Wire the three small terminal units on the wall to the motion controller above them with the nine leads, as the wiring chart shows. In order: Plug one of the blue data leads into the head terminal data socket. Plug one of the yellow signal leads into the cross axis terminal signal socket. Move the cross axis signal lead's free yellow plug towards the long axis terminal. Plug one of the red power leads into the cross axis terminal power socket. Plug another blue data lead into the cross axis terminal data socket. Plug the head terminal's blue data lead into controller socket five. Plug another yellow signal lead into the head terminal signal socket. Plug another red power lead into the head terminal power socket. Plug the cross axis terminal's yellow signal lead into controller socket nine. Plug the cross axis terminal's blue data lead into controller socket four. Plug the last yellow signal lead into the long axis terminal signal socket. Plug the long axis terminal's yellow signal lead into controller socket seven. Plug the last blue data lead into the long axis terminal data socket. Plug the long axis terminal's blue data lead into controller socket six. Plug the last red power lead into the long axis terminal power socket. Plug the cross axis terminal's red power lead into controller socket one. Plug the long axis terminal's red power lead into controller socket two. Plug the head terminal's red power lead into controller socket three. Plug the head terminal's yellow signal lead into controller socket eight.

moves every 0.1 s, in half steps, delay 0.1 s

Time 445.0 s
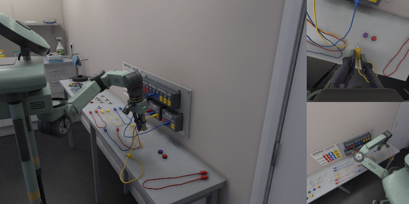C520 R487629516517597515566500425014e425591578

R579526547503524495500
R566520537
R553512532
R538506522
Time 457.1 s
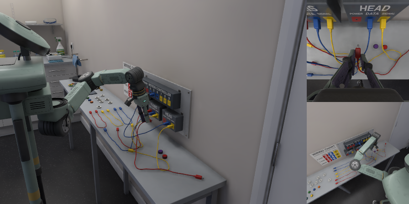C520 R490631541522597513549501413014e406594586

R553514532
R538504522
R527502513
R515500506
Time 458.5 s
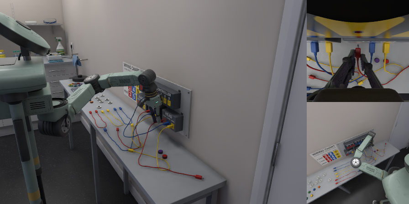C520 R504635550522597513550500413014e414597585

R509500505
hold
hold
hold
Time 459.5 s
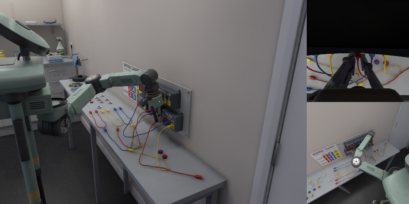C520 R506635551522597513551500414014e415597585

hold
hold
R503500502501500498500
R498500499500500500500
R497500498
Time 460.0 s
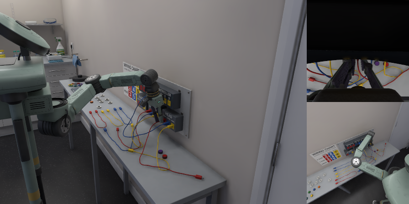C520 R507635551523596513551500414014e415597585

hold
hold
R498500499499500502514
hold
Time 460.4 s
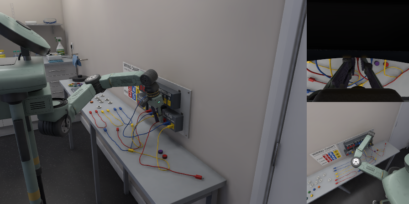C520 R507635551523596513551500414014e415597585

hold
hold
hold
hold
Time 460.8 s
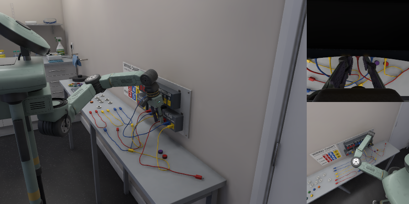C520 R506635551523597513551500414028e415597585

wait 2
R495484497
R488466493501500498500
R469442485502500497500
R447430480503498495500
R418428486504490493500
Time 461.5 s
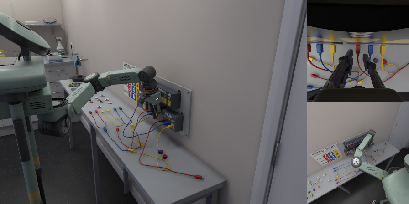C520 R503629550524596513551499414028e413594584

R396438501505482496500
R385446518502474497500
R386456532500470500500
R392464554499462502500
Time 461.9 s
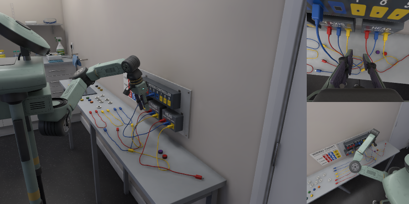C520 R484615549527594519560499420028e397587586

R405474575499456502500
R433488600498452503500
R458504616498448503500
R482526625498444503500
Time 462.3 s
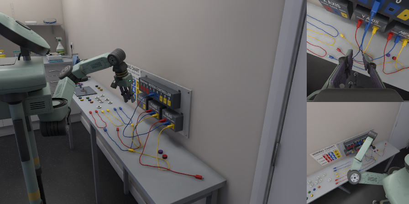C520 R465609564520595525580499440028e378586586

R499542621498442503500
R507564607496442503500
R509582590496444503500
R507590561496454503500
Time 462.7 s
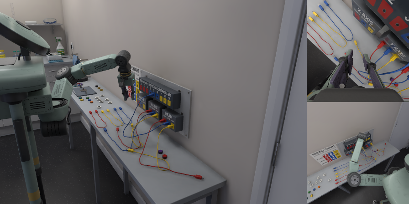C520 R463617588507596528597499477028e375588586

R506586538497462501500
R505576524498470499500
R505560516498478499500
R504544509498486499500
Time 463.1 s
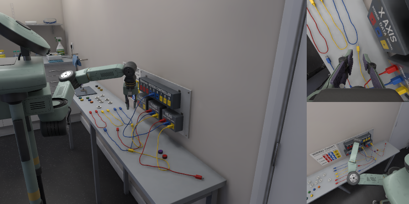C520 R465635597498597526600500506028e377594589

R502530505500490500500
R502514501
hold
R500500500
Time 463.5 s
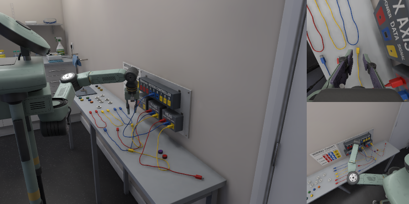C520 R465641599496597525599500514028e378596589

hold
hold
hold
R501514498500502500500e494496499
R499530497e489488496
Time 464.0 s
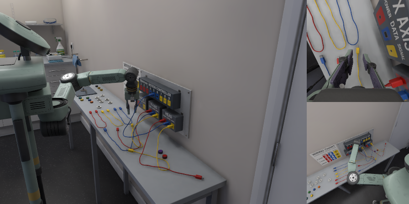C520 R465641599496597525599500513028e378596589

R499552497500504500500e488502500
R499566497e490522506
R499572497
R498564499
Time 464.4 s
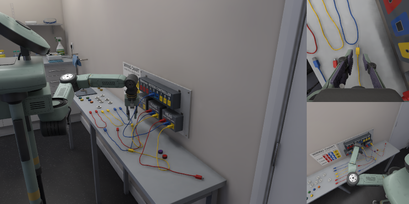C520 R465653598497597526599500511028e377597590

R500554500
R500542500
R500530500
R500518500
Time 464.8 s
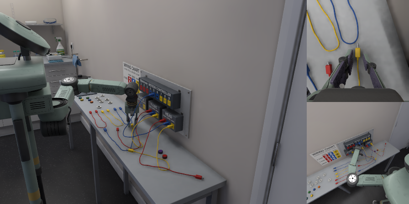C520 R465663598497597525599500511028e377602591

R500508500
hold
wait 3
R501504498499500497472
hold
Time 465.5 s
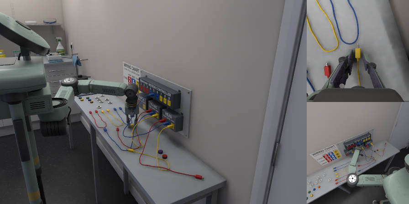C520 R465665598497597526599500511028e377603591

hold
R502504501500500500500
hold
hold
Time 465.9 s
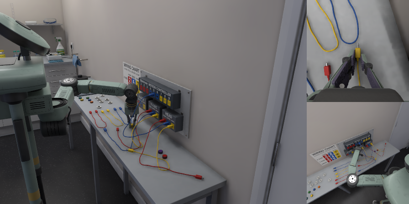C520 R465665598497597525599500511014e376604591

hold
hold
hold
hold
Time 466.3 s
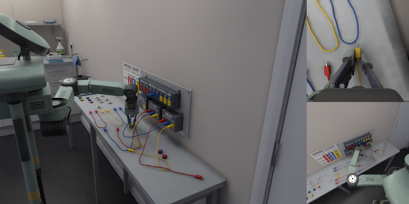C520 R465665598498597525599500511014e376604591

R500484500
R500462500500502500500
R494426503498508499500
R485398503496516500500
R475376500495528502500
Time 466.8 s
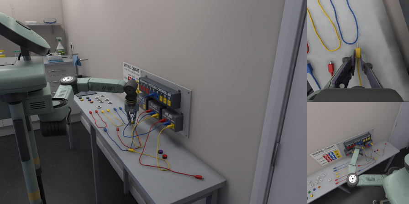C520 R465657598498597525600499509014e375600590

R472370493497538501500
R471370482503546499500
R472372468507552499500
R475376454515556497500
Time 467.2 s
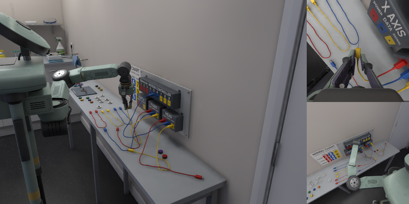C520 R459631597505597524599499483014e368591586

R480378441520560493500
R490392423522562489500
R502406407522562485500
R520430394520556484500
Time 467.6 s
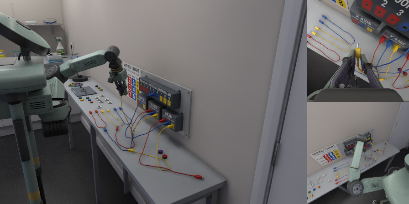C520 R455606585521593531583499445014e360585582

R536452383516550484500
R556476380509542489500
R568494382502536497500
R582512395494526506500
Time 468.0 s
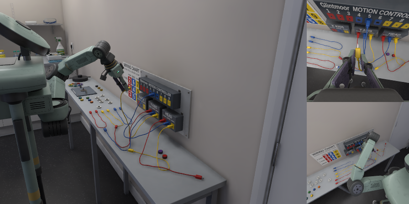C520 R461595562542586531559500419014e365582582

R591522402489516515500e633470499
R601530410485508523500e662478490
R604534421483502527500e660484477
R598534447486498524500e646508476
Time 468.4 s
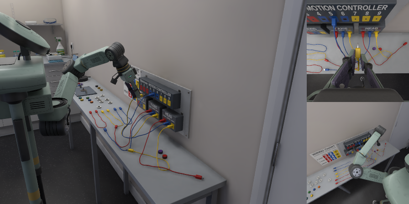C520 R480599541536591520548500412014e391576581

R592530476490498517500e619522480
R575524505493498508500
R561516523
R542506523
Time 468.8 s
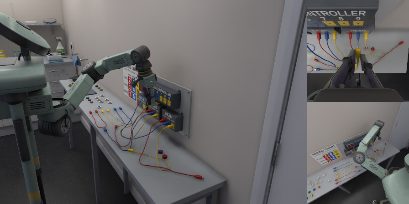C520 R498605535522597512549500413014e416578576

R527504517
R514502508
R505500503
hold
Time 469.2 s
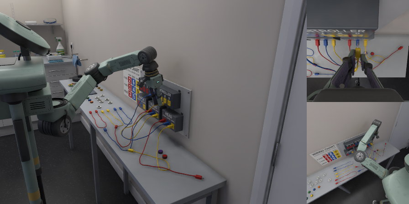C520 R505606538523597512549499413014e419579575

hold
hold
R508504507
R516506512501498503500
R520504513
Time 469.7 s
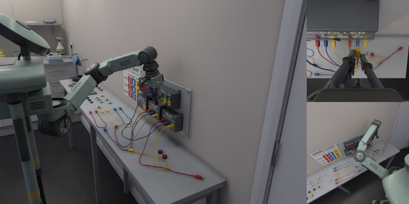C520 R506606539523597512549500413014e419579575

R517500510
R512500507
R510500506
R509500505
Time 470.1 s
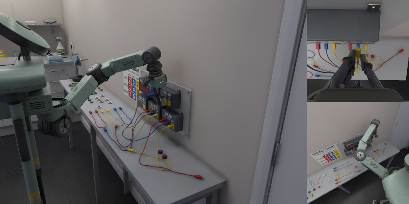C520 R509606541522597513550500413014e422579574

R506500506
hold
hold
hold
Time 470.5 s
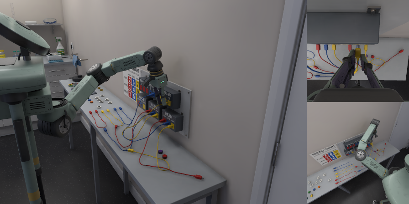C520 R510606542521597512550500413014e422580574

R514502508502500497500
R520502513
R518502512502500497500
R517502510
hold
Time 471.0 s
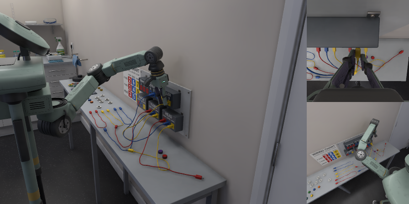C520 R511606543522597513549500413014e423580574

hold
hold
R503502504501500498500
R497500501
R496500500500500500500
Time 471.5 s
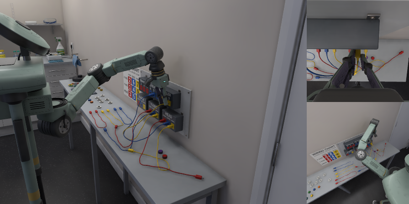C520 R512606543522597513550500413014e423580573

hold
hold
R498500499502500501514
hold
hold
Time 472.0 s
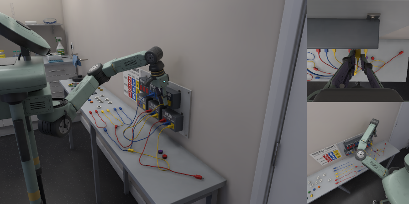C520 R512606543522597513549501413015e423580574

hold
hold
hold
hold
hold
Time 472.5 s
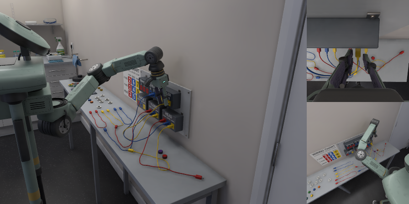C520 R511606543522597514549501413028e423579573

R495484497
R485466494499500497500
R459448486504504489500
R430446486513506477500
R398464502518498469500
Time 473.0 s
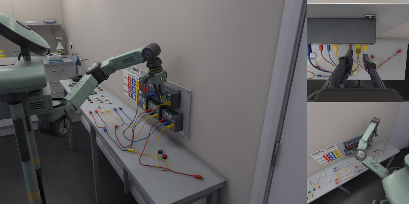C520 R508601541525596514549500413028e420577574

R379490524520488465500
R375510540519480470500
R378516546516474475500
R380524550512468484500
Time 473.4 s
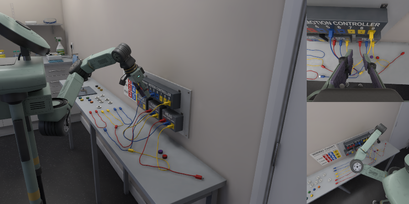C520 R485597545545584529554500416028e393577581

R381534553507462492500
R392544554499456502500
R399554558492450509500
R405562564483442514500
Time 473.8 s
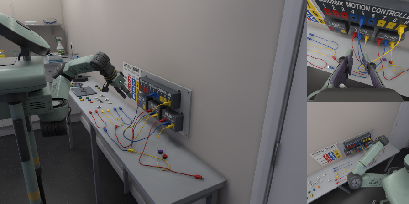C520 R461603555543578545573499432028e370583583

R410566566476436514500e428500478
R416566563472432514500e431486468
R423564560471430511500e442492472
R431564553474430506500
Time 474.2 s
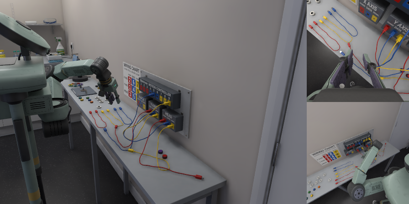C520 R443616568515588545595499469028e355584579

R440566549476430502500
R454562536482438499500
R466562527488444498500
R476558519492454498500
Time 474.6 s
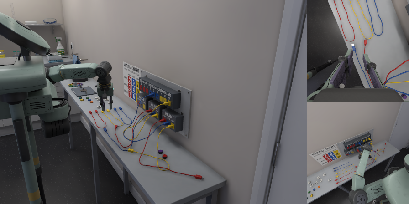C520 R430629578495595531599500517028e346586576

R486550513494464499500
R492536507497476498500
R495524504498484499500
R497512501498492499500
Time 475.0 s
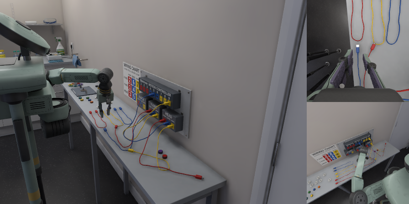C520 R427640581488596524590500543028e344589577

hold
hold
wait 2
R500512500500502500500
R502530501500504500500
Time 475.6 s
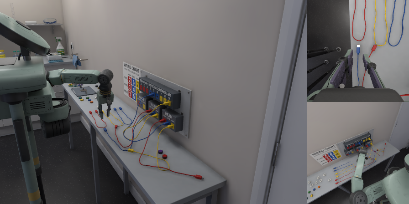C520 R426641581488597523589500546028e344589577

R503552499
R503568499500502500500
R501572498
R500566500
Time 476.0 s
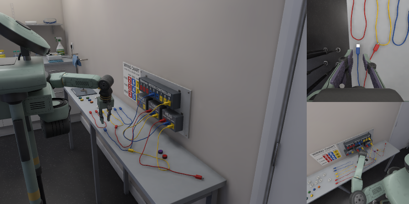C520 R427651581488597523589500545028e344594578

R501554498
R500542500
R500528500
R498518499
